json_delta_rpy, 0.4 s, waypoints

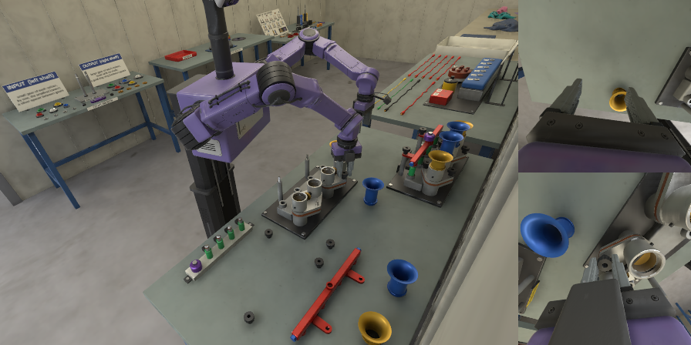R 468 60 110, 0 1 -100, -87 -50 0, 27. L 468 380 141, 0 0 -100, -27 -96 0, 78. Base. Camera 634 -841 781, -41 70 -59, 89 44 -10

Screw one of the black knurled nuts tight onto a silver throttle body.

{"right": {"position": {"x": 0.2, "y": 0.3, "z": 0.9}, "rotation": {"roll": -0.2, "pitch": 0.2, "yaw": 0.1}, "grip": 0.44}, "left": {"position": {"x": -0.1, "y": 0.4, "z": -0.4}, "rotation": {"roll": -0.1, "pitch": -0.3, "yaw": 0.6}}, "base": {"forward": 0.0, "left": 0.0, "turn_left": 0.1}}
